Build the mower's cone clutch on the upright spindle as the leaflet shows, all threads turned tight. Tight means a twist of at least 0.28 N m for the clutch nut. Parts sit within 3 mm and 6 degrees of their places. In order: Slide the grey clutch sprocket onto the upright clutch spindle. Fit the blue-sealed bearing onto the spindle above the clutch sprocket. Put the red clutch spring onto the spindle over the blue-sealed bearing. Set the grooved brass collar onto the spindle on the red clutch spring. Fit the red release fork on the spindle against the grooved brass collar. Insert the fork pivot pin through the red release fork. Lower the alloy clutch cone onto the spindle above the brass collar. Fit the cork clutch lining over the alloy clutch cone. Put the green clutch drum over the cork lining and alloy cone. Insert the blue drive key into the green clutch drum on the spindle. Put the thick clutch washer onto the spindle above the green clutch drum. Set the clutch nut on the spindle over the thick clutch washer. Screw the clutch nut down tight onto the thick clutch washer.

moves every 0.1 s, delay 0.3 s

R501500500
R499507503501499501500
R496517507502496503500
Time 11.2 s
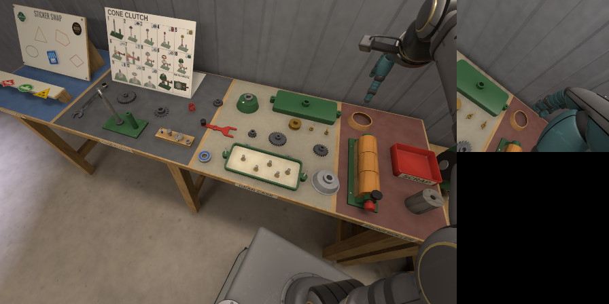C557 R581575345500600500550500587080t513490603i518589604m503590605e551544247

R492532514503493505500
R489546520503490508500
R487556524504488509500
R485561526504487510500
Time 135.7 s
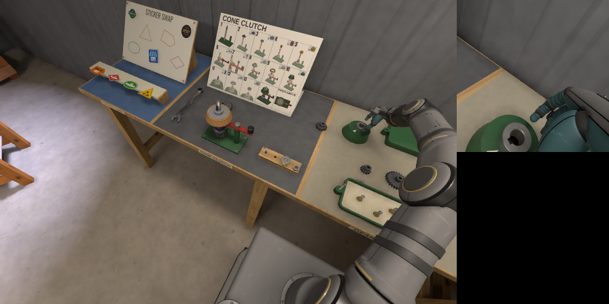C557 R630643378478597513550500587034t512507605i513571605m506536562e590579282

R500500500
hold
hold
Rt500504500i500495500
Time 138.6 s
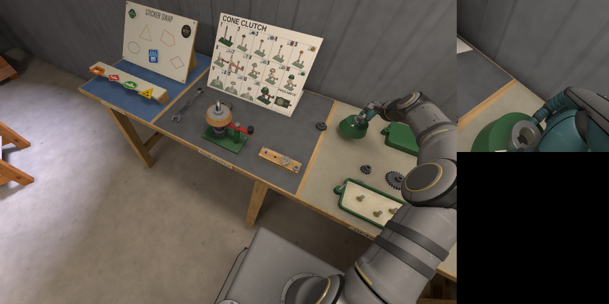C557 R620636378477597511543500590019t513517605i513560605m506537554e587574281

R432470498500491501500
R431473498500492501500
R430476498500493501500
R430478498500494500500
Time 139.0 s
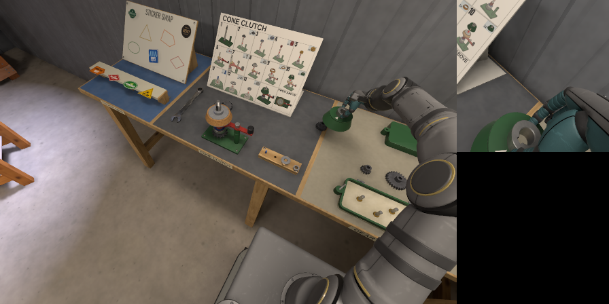C557 R599626378476597508532499595019t513517605i513560605m506538553e580564277

R430478498500495500500
R430478498500495500500
R430478498500494500500
R430478498500493500500
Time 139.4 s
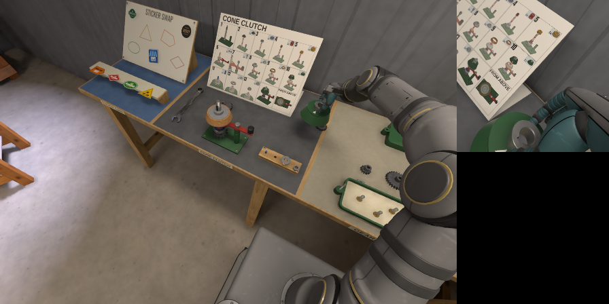C557 R576618378475597507524499597019t513517605i513560605m506538552e571556274

R431477498500492500500
R431476498500492501500
R431475498500491501500
R431474499500491501500
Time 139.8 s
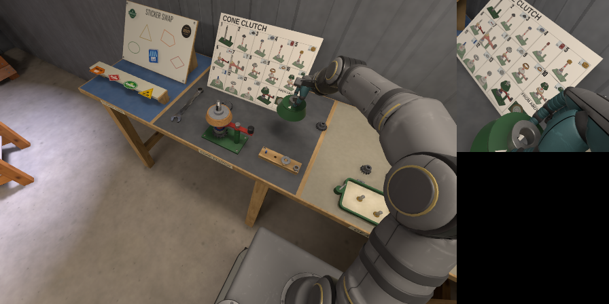C556 R552615377475597505517499598019t513517605i513560605m506538552e561556272

R433475498500491500500
R436477498500492500500
R445479498500494500500
R457483498500496500500
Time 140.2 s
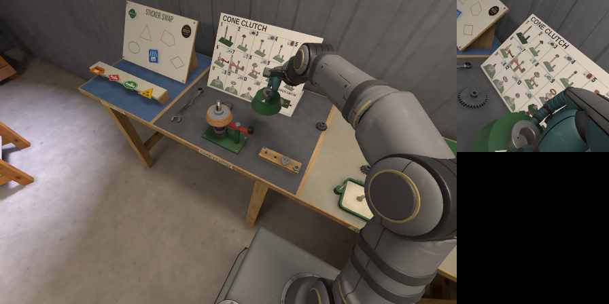C556 R529607377475597502508500600019t513517605i513560605m506538552e555555272

R472488499
hold
R495496499500499501500
hold
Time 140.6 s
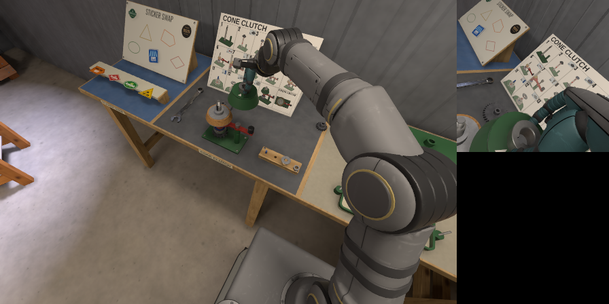C556 R512601376475597500501500600019t513517605i513560605m506538552e549556274

hold
hold
hold
hold
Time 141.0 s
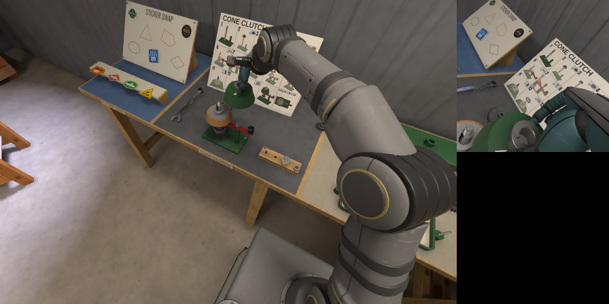C556 R509600376475597500500500600019t513517605i513560605m506538552e548556275

hold
R502498499
hold
hold
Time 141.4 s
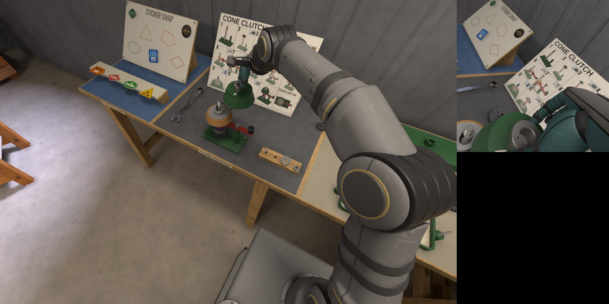C556 R509600376474597500500500600019t513517605i513560605m506538552e548556275

hold
R491499500
R481499500500501499500
R471500500
R467499500
R467500500500500499500
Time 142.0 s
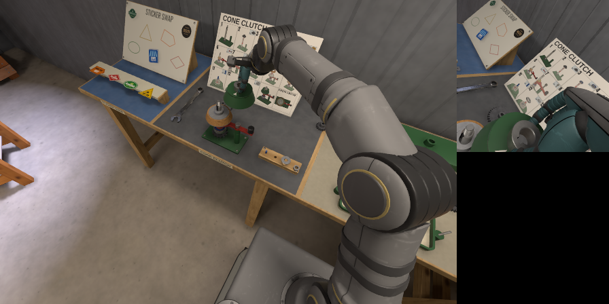C556 R509600376474597500500500600019t513517605i513560605m506538552e548557275

R470501500
R478506499
R487510499
R495515499
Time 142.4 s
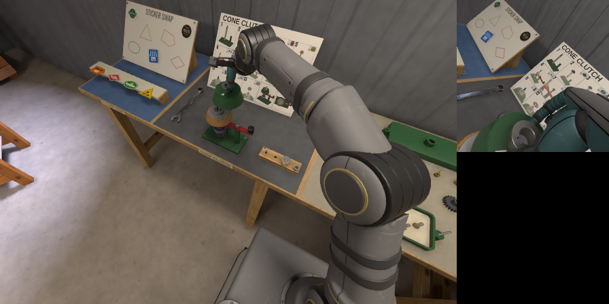C556 R499601376476597500501500600019t513517605i513560605m506538552e543559277

R499518500
R501522500
R501524500
R501528499
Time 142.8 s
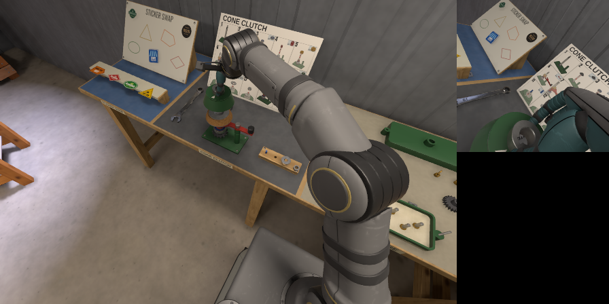C556 R493604376476597500501500600019t513517605i513560605m506538552e541560279

R501530499
R501527499
R501520499
R502512500
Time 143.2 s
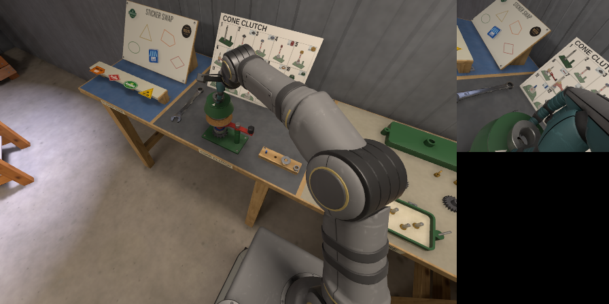C556 R492613376476597500501500600019t513517605i513560605m506538552e541561279

hold
R501501500
hold
hold
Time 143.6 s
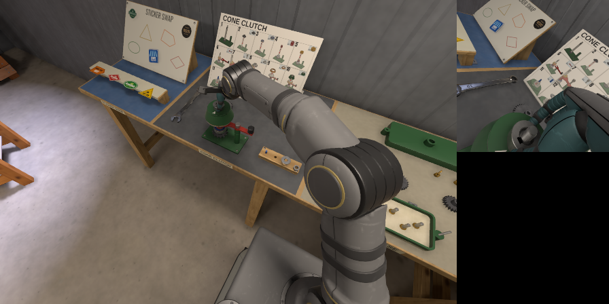C556 R492620376476597500501500600019t513517605i513560605m506538552e540561280

R501500500t501511498i501490498
Rt500501500i500500501
Rt500499500i500501500
Rt500499500i500502500
Rt500498500
Rt500498500i500503500
Rt500493500i500507500m500499504
Rm500500505
Rt500496500m500500506
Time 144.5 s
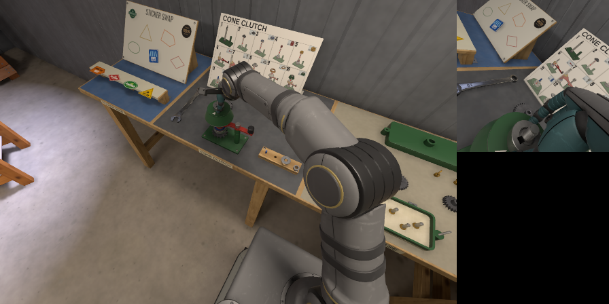C556 R492621376476597500501500600023t513514605i513563606m506538552e540562280

Rm500500505
Rm500500504
Rm500499504
R501496499
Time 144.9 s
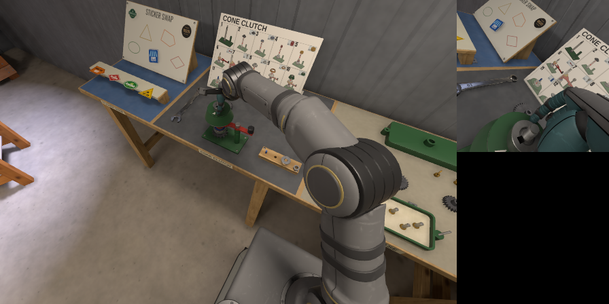C556 R492621376476597500501500600032t513508605i513569606m506537558e540562280

R502492499
R504488499500497498500
R507487498500493496500
R514488494500489493500
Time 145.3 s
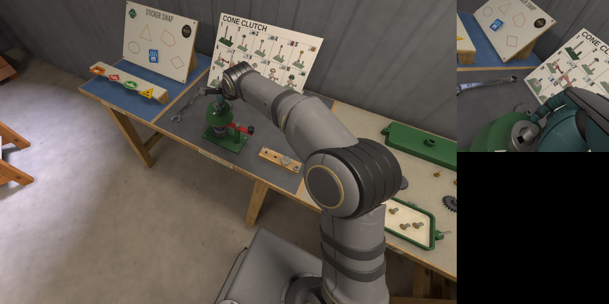C556 R492621376476597500500500600032t513508605i513569606m506536562e540561280

R522490490501485491500
R531493484501482489500
R537497480502479489500e526486484
R540500476503479489500e527485480
